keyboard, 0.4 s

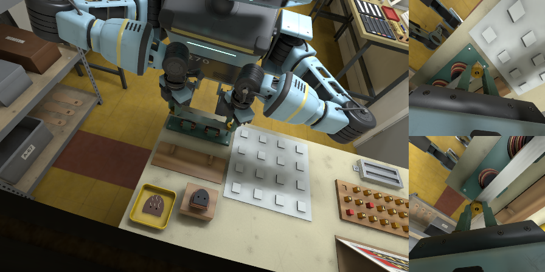R -23 571 470, 0 100 0, 66 0 -75, 25. L 182 572 420, 2 100 0, 40 -1 -92, 25. Base. Camera 650, 13 84 53, 99 -15 0

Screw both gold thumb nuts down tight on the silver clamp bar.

R> r1 e13 x10 L> a1 f1 e12 x9
